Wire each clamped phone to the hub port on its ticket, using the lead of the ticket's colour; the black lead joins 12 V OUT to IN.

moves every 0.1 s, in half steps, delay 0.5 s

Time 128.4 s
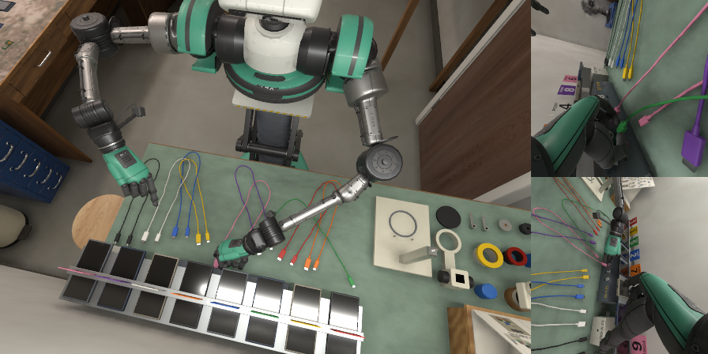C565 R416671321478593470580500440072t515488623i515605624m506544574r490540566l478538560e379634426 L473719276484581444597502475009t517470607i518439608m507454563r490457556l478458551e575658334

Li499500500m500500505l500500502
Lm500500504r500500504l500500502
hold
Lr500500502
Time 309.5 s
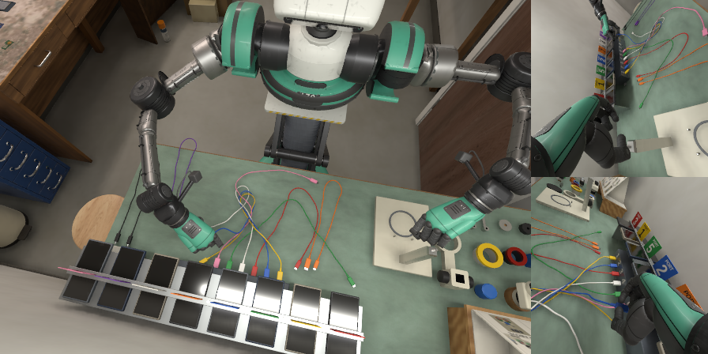C565 R462697296507599507574500432002t517535606i518558607m506545563r490543556l478542551e418656389 L604671289509593464597500524014t517473606i517433608m507456574r490460566l479461560e662632383

R489554506495520507500
R491546506495514507500
R493536504497508505500
R497530503498504502500
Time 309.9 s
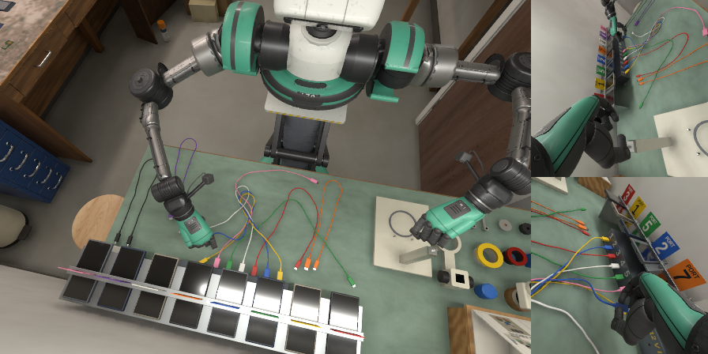C565 R456712298500600498555498416002t517535606i518558607m506545563r490543556l478542551e415658398 L604671289509593464597500524014t517473606i517433608m507456574r490460566l479461560e662632383

R498520500
R500514500
hold
hold
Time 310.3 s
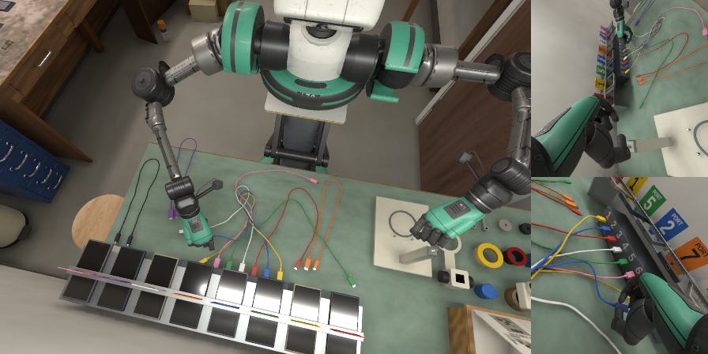C565 R453724300494600494542497409002t517535606i518558607m506545563r490543556l478542551e415660401 L604671289509593464597500524014t517473606i517433608m507456574r490460566l479461560e662632383

R500500500
hold
hold
hold
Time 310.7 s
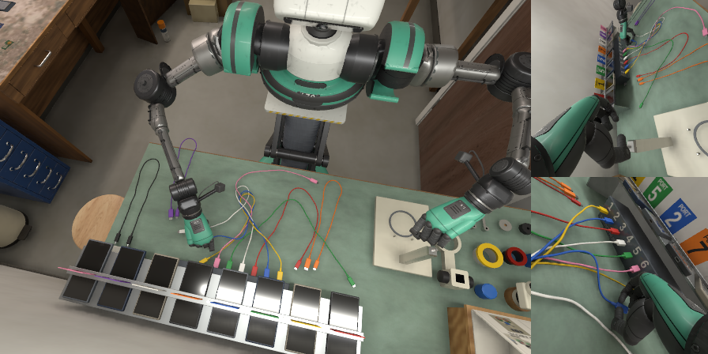C565 R453728300493600494540497408002t517535606i518558607m506545563r490543556l478542551e416662401 L604671289509593464597500524014t517473606i517433608m507456574r490460566l479461560e662632383

hold
Rt501503499i501497499
R500500500t500501500i500499500
R500502500500502500500t500499500i500501500
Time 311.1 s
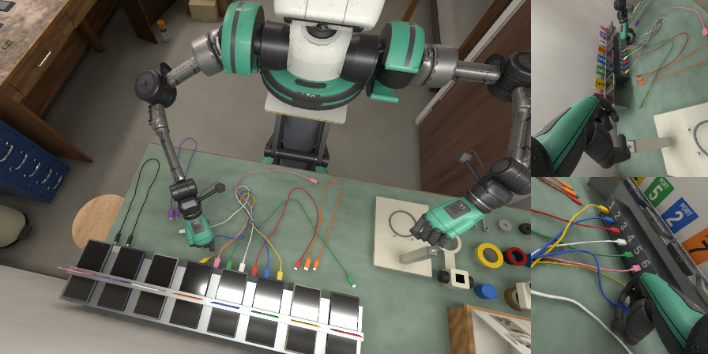C565 R453729300493600494540497408002t517535606i518558607m506545563r490543556l478542551e416662401 L604671289509593464597500524014t517473606i517433608m507456574r490460566l479461560e662632383

R500504500t500498500i500502500
R500504500i500502500
R500504500t500499500i500502500m500499504r500498503l500499501
Rm500498507r500499503l501498505
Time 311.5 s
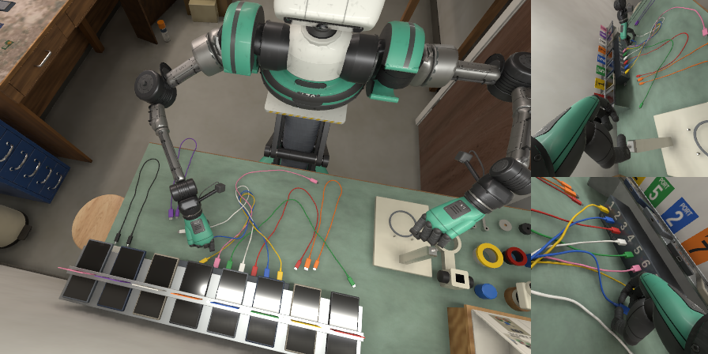C565 R453729300493600494540497408002t517535606i518558607m506545563r490543556l478542551e416662401 L604671289509593464597500524014t517473606i517433608m507456574r490460566l479461560e662632383

Rm500498507r500498506l500499504
R500500502m500500506r500500504l500499503
Rm500501505r500499503l500500502
R500500500r500500502
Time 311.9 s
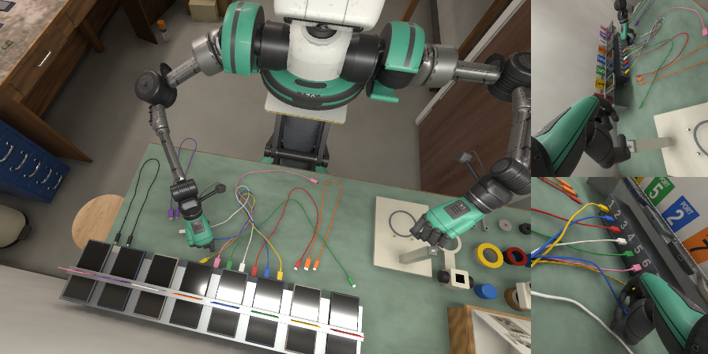C565 R453730300493600494539497408004t517533606i519560608m506545563r490543556l478542551e416663401 L604671289509593464597500524014t517473606i517433608m507456574r490460566l479461560e662632383

Rr500500502l500500502
Rr500500502
Rr500500502l500500502
R500502500
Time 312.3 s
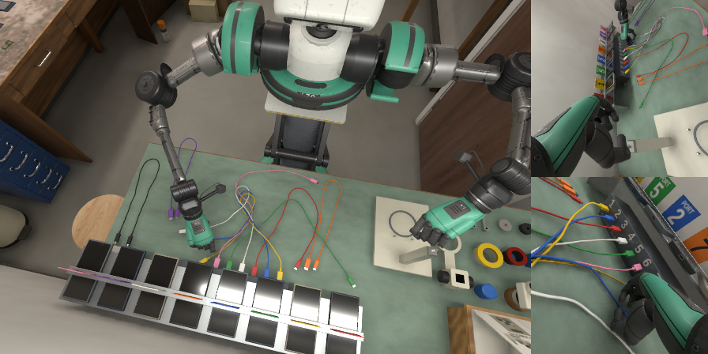C565 R453730300493600494539497408004t517533606i518561608m506543570r490541561l478540555e416663401 L604671289509593464597500524014t517473606i517433608m507456574r490460566l479461560e662632383

R500504500r500499501l501500501
Rr500499501
Ri499500500
Rl500499501
hold
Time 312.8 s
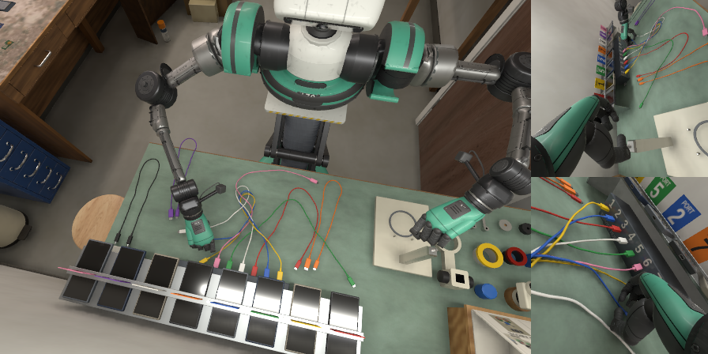C565 R453730300493600494539497408005t517533606i518561608m506544574r490541564l478540558e416663401 L604671289509593464597500524014t517473606i517433608m507456574r490460566l479461560e662632383

hold
R500502500i499501501
R500504500
hold
Rt500500501
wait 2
R498504500t500504501i500496501
R496504501t500504500
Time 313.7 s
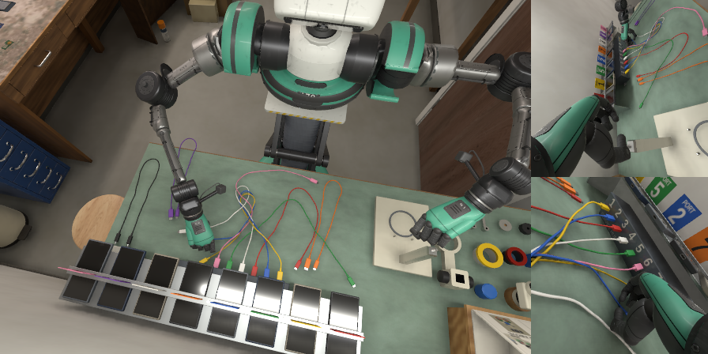C565 R453731300493600494539497408004t517533606i518561607m506544574r490540566l478539560e416663401 L604671289509593464597500524014t517473606i517433608m507456574r490460566l479461560e662632383

Rt500504500i500495500
Ri500495500
Ri500495500
Rt500501500
Rt500502500i500496500
Rt500504500i500496500
hold
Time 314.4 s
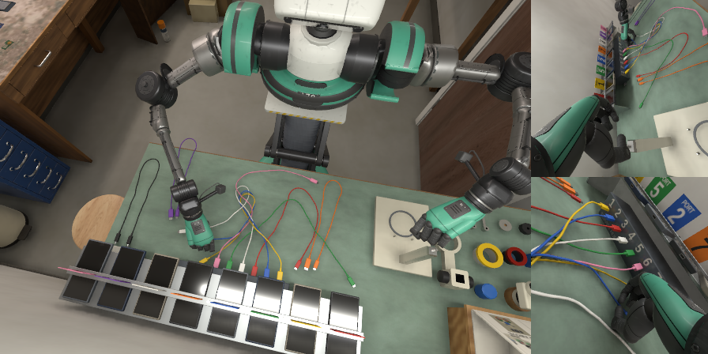C565 R453731300493600494539497408000t517536606i518557608m506544574r490540566l478539560e416663401 L605671289509593464597500524014t517473606i517433608m507456574r490460566l479461560e662632383

Rt501505500i501495499
Rt501504497i501496497r500500499l501501499
Rt502509495i502491495m500500497r500500497l501500497
Rt502513492i502488492
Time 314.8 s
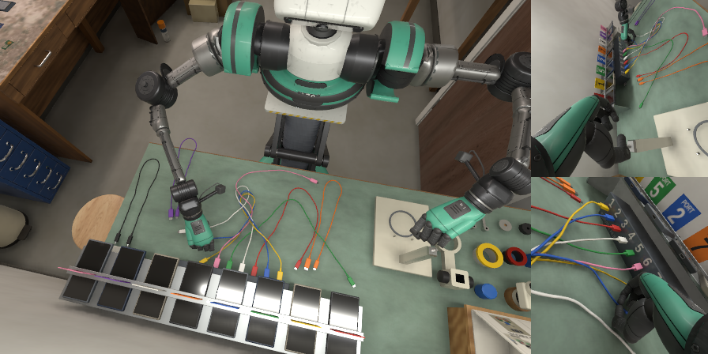C565 R453731300493600494539497408000t517538606i519553608m507544574r490540566l478539560e416663401 L604671289509593464597500524014t517473606i517433608m507456574r490460566l479461560e662632383

Rm500500497r500500497l501500497
Rt502512493m500500498
Rt501507495i501494495m500500499l500501500
R500504502t500496500i499505499m500500502r500500502l500500502
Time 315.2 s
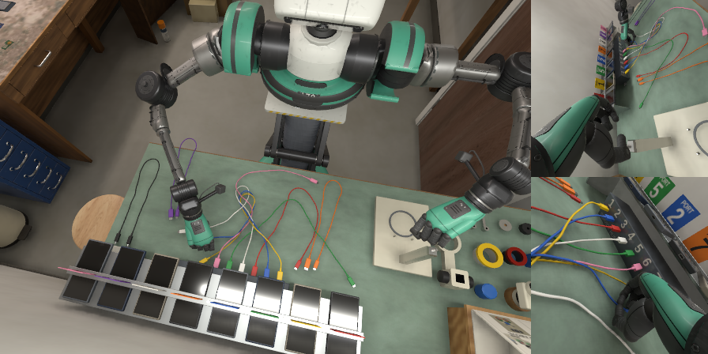C565 R453730300493600493539497408000t517539607i519553608m506544574r490540566l479539560e416663401 L604671289509593464597500524014t517473606i517433608m507456574r490460566l479461560e662632383

R500502502t500489501i499512500m500500504l500500503
R500496500t500487502i498514501l500500502
R498486500t500487502i498510501r500500502l500500502
R494476499t500492500i499504500
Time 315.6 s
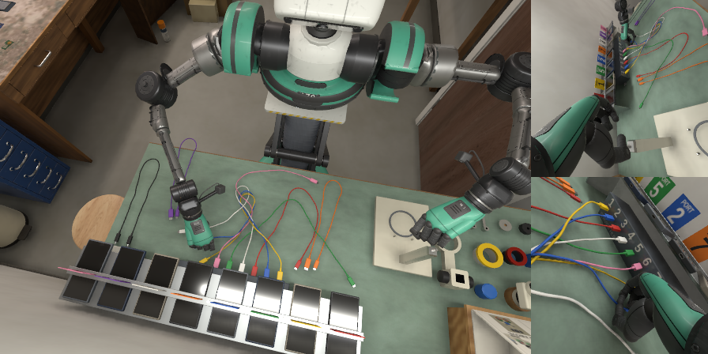C565 R452731300493600493539497408000t518540607i520552608m507544570r490540562l479539556e416663401 L604671289509593464597500524014t517473606i517433608m507456574r490460566l479461560e662632383

R480470494500506500500t500499499
R467468489500512500500t500502499i500499500
R460470486500514500500t500503499
R461476488502512500500t500502500
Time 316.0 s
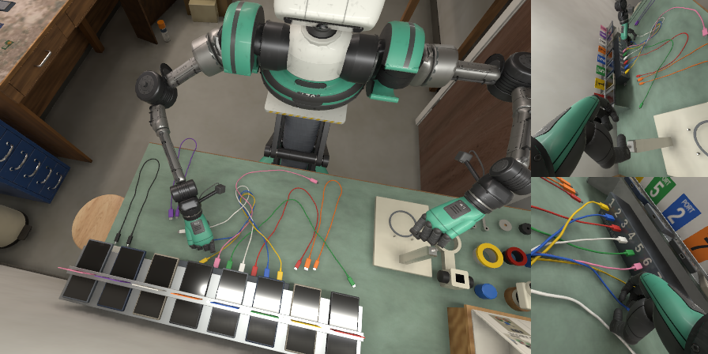C565 R453730300493600494539497408010t518529607i518565608m507544574r490540564l479539559e416663401 L604671289509593464597500524014t517473606i517433608m507456574r490460566l479461560e662632383

R469482490502508500500
R478486493500504500500
hold
hold
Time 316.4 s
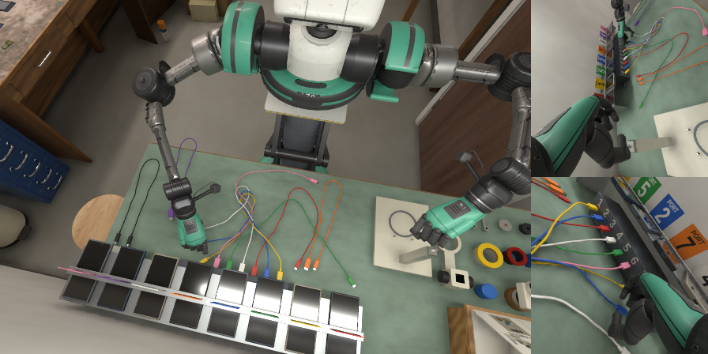C565 R448724298493600494534497406014t518526607i518566608m507544574r490540566l479539560e415661401 L604671289509593464597500524014t517473606i517433608m507456574r490460566l479461560e662632383

hold
R505510495498494502500
R510520492498488502500
R508532492500488500500e507508486
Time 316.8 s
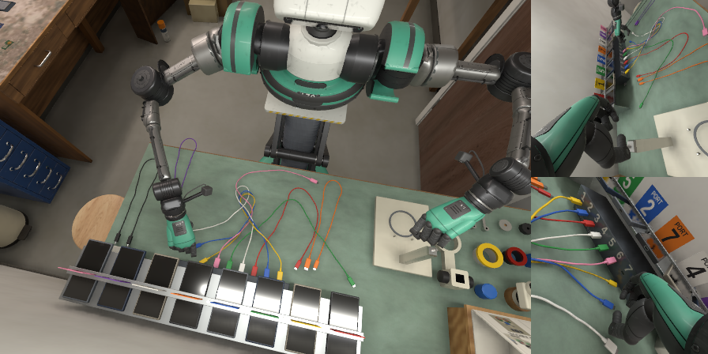C565 R441721296493600495529498404012t518528607i518566608m507544574r490540566l479539560e415659401 L604671289509593464597500524014t517473606i517433608m507456574r490460566l479461560e662632383

R505538493500492500500
R502534498
R502526500
R502514502
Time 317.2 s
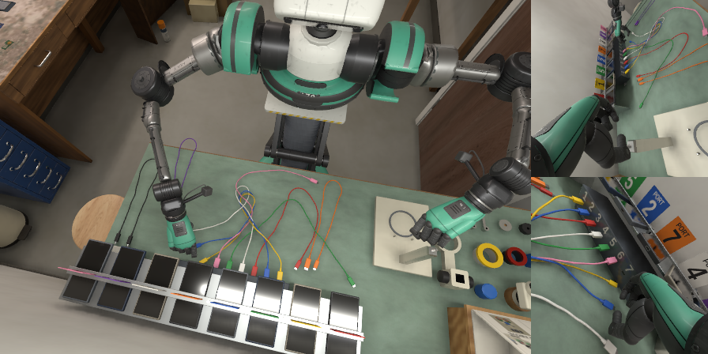C565 R442721296492600495531497405012t518528607i518566608m507544574r490540566l479539560e415659401 L604671289509593464597500524014t517473606i517433608m507456574r490460566l479461560e662632383

hold
R498500500
hold
hold
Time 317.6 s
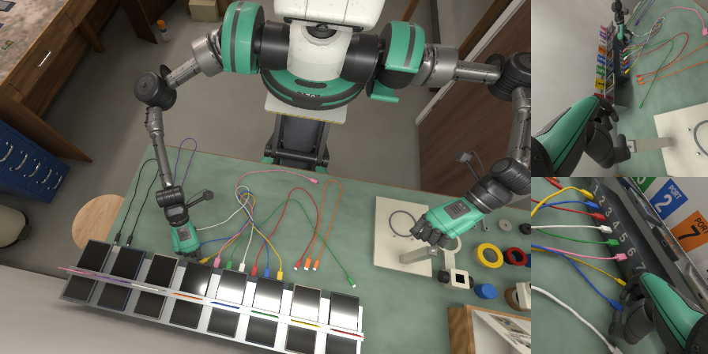C565 R443729294492600494537498407012t518528607i518566608m507544574r490540566l479539560e417662398 L604671289509593464597500524014t517473606i517433608m507456574r490460566l479461560e662632383

hold
R500502500
R500504500
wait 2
R502502502
R505502503
R507504503
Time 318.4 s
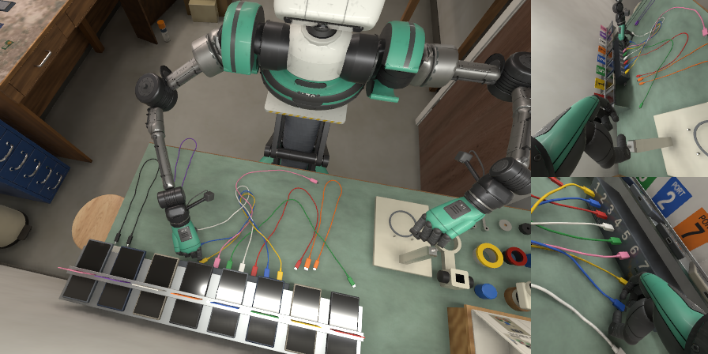C565 R443731294492600494537497407012t518528606i518566608m507544574r490540566l479539560e417663398 L604671289509593464597500524014t517473606i517433608m507456574r490460566l479461560e662632383

R505506503
R505506503
hold
hold
Rt501501500i500498500
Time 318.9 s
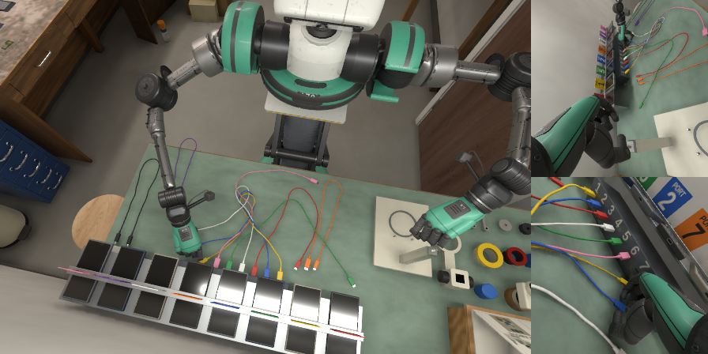C565 R444731295492600494537497407012t517528606i518566608m507544574r490540566l479539560e417663398 L604671289509593464597500524014t517473606i517433608m507456574r490460566l479461560e662632383

R505504503t501503500i500496500
Rt501504500
Ri500496501
R502504502t500503501i500496501
Ri500496501
Rt500502500i500496500
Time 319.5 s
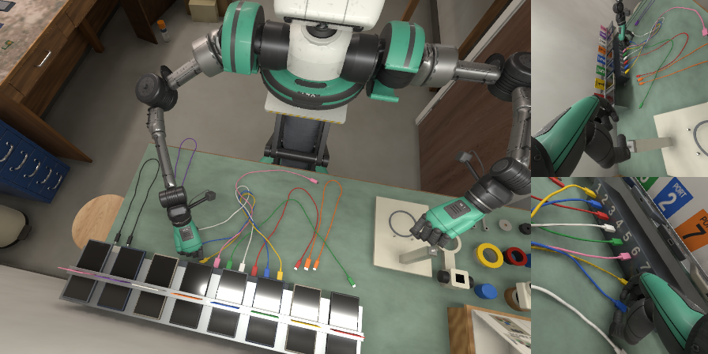C565 R444731295492600494536497407011t517529606i518565607m507544574r490540566l479539560e417663398 L604671289509593464597500524014t517473606i517433608m507456574r490460566l479461560e662632383

Ri500500501
Rt501502498i501497498m500500499l500500499
Rt501507496i501493496m500500497r500500497l500500497
Rt502510495i502490495
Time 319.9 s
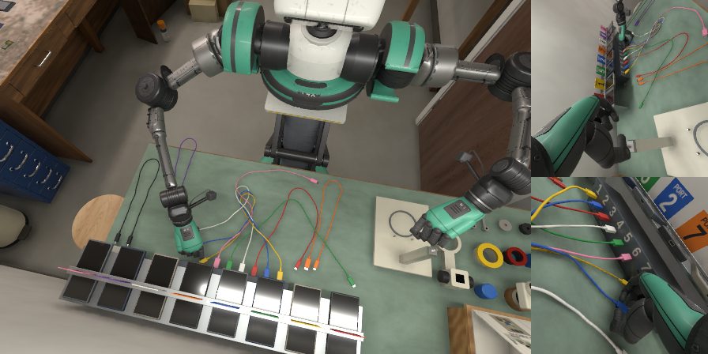C565 R445731295492600494537497407005t517532606i518560607m507544574r490540566l479539560e417663398 L604671289509593464597500524014t517473606i517433608m507456574r490460566l479461560e662632383

Rt501509496m500500497r500500497l501500497
R498502502t501510495i502489495m500500497r500500497l501501498
R500492502t501511495m500500497l501501498
R500478502500498500500m500500497r500500497l500500498
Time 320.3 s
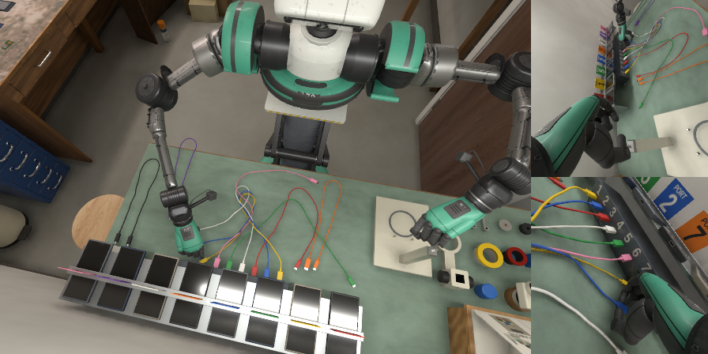C565 R445731295492600494537497407003t517534606i518559607m507544574r490540566l479539560e417663398 L604671289509593464597500524014t517473606i517433608m507456574r490460566l479461560e662632383

R504462499500492500500m500500497r500500497l500500498
R508452498500486500500
R514442497500476500500i502489494m500500497r499501498l500501498
R520436498500468502500
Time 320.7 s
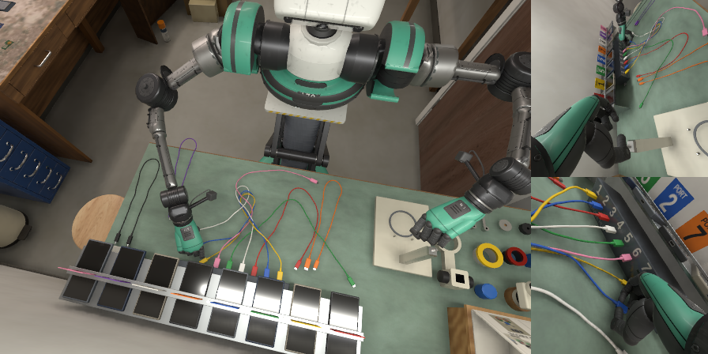C565 R445731295492600494537497407002t518534606i519558607m507544570r491540562l479539556e417663398 L604671289509593464597500524014t517473606i517433608m507456574r490460566l479461560e662632383

R530434495502458502500
R538434496502452502500m500501498r500501499l500501499
R546436494500448500500
R554440492500446500500
